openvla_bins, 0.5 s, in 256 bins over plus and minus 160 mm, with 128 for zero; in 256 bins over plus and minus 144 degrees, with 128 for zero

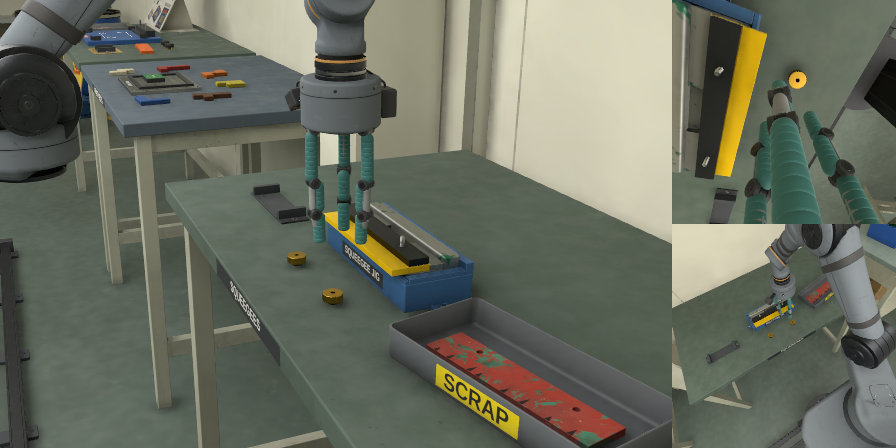R 7 5 1056, 1 94 35, -11 35 -93, 46. Base. Camera 467, 0 -94 -35

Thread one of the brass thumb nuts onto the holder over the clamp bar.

119 169 127 128 102 118 91 128 128 128
